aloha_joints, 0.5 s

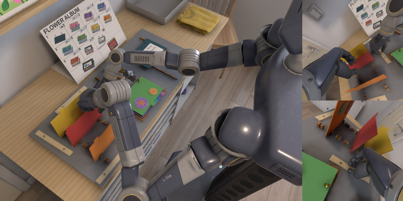R joints -20 65 -15 18 50 -67 -72, 596 121 31, 0 1 -100, 6 100 1, 7, tips 15 33 125, 24 54 125, 6 56 125, -9 40 62, -21 40 56. L joints 53 63 -60 106 46 -92 31, 521 248 217, 0 0 -100, -100 0 0, 16, tips 15 -31 125, 23 -63 126, 6 -62 125, -10 -40 66, -21 -39 59. Torso joints 600. Base. Camera 162 547 941, 24 -51 -83, -85 -53 7
[0.930, 1.098, -1.053, 1.845, 0.801, -1.610, 0.545, 0.17, 0.015, -0.031, 0.125, 0.023, -0.063, 0.126, 0.006, -0.062, 0.125, -0.010, -0.040, 0.066, -0.021, -0.039, 0.059, -0.346, 1.136, -0.266, 0.319, 0.865, -1.176, -1.250, 0.07, 0.015, 0.033, 0.125, 0.024, 0.054, 0.125, 0.006, 0.056, 0.125, -0.009, 0.040, 0.062, -0.021, 0.040, 0.056, 0.600, 0.000, 0.000, 0.000]

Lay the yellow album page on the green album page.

[0.851, 1.156, -1.013, 1.678, 0.814, -1.561, 0.489, 0.17, 0.015, -0.032, 0.125, 0.023, -0.063, 0.126, 0.006, -0.062, 0.125, -0.010, -0.040, 0.066, -0.021, -0.039, 0.059, -0.317, 1.101, -0.285, 0.508, 0.819, -1.265, -1.090, 0.00, 0.016, 0.041, 0.123, 0.023, 0.051, 0.125, 0.006, 0.052, 0.124, -0.010, 0.041, 0.059, -0.021, 0.041, 0.053, 0.601, 0.000, 0.000, 0.000]
